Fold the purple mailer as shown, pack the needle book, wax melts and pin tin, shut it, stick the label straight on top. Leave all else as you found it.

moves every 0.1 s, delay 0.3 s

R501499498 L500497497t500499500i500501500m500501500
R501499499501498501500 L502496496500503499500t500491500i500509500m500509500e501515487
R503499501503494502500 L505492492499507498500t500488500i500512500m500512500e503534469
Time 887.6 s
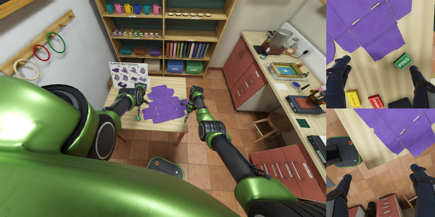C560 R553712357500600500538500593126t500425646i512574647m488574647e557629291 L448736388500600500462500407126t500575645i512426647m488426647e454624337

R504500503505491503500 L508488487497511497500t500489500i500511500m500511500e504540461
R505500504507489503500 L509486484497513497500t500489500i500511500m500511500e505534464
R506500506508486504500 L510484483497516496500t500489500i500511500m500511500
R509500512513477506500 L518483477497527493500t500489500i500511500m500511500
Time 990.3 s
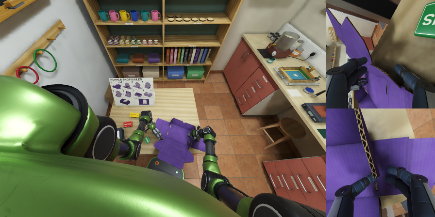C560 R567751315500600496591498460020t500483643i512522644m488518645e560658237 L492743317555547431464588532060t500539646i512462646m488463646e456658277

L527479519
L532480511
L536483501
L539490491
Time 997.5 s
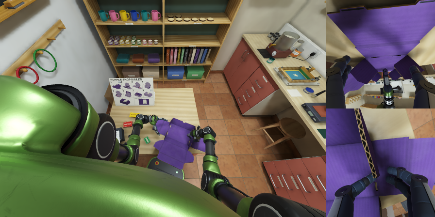C560 R567751315500600496591498460020t500483643i512522644m488518645e560658237 L499743339568566469545494589126t500575645i512426646m488426646e454659270

hold
hold
Lt500502500i500499500m500498500
Lt500509496i500491496m500490496
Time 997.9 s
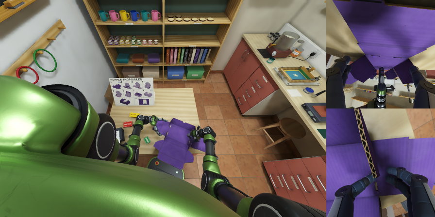C560 R567751315500600496591498460020t500483643i512522644m488518645e560658237 L500743339570564469541500591126t500575645i512426646m488426646e454659269

L501500500499500500500t500519489i500481489m500481489
Lt500524484i500476485m500476485
Lt500520486i500480486m500480486
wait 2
Lt500501498m500498498
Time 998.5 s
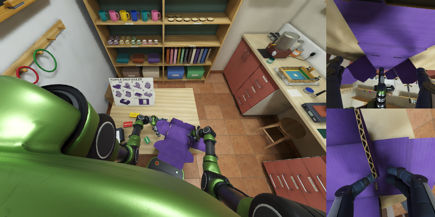C560 R567751315500600496591498460020t500483643i512522644m488518645e560658237 L500743339570564469541500591126t500592636i512410638m488410638e454659269

Li500499499
L505506498
R500513497 L512515493
L519522488500499500500
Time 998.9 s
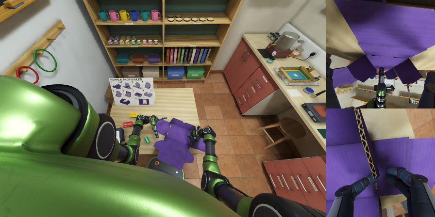C560 R567751315500600496591498460020t500483643i512522644m488518645e560658237 L500743339570564468541501591126t500603627i512398629m488398629e454659269

L524526485500497500500
L525523485500495501500
L523516487500493501500
L519509493500493501500
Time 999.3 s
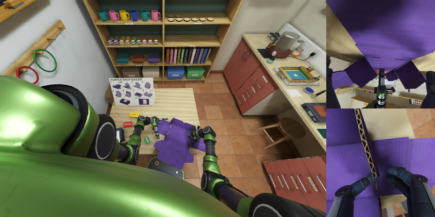C560 R567752316500600496591498460020t500483643i512522644m488518645e560658237 L504748337570564469540501591126t500601628i512398629m488398629e454659271

L515504501500494500500
L512501509
L510499514499498500500
L508499514499499501500
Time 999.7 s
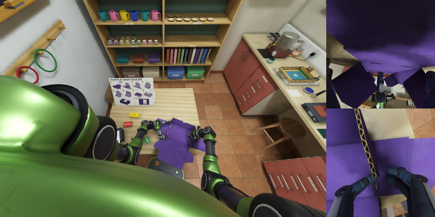C560 R567752316500600496591498460020t500483643i512522644m488518645e560658237 L510752333571564473535501594126t500601628i512398629m488398629e454659269

hold
hold
L502500502
Lm500502501
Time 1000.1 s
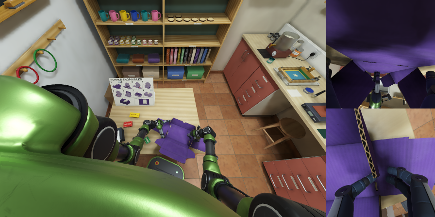C560 R567752316500600496591498460020t500483643i512522644m488518645e561658237 L513752336572564475532501595126t500601628i512398629m488397628e455659271

hold
hold
hold
hold
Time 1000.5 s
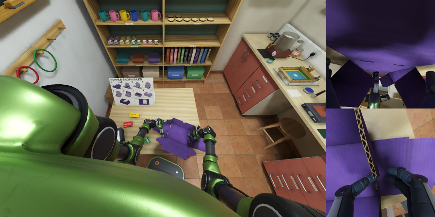C560 R567752316500600496591498460020t500483643i512522644m488518645e561658237 L513752337572565474532502595126t500601628i512398629m488398629e455659272

L503501502500501500500m500498499
L504501504499503500500m500497498
L505500503499504500500
L505500502499504500500
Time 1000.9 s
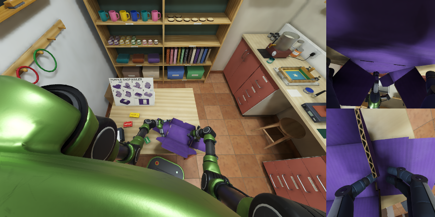C560 R567752316500600496591498460020t500483643i512522644m488518645e561658237 L513752337572565474532502595126t500601628i512398629m488400630e455659272

L505500500500504500500
L505500500500504500500m500501501
Lm500502501
L502501500m500502502
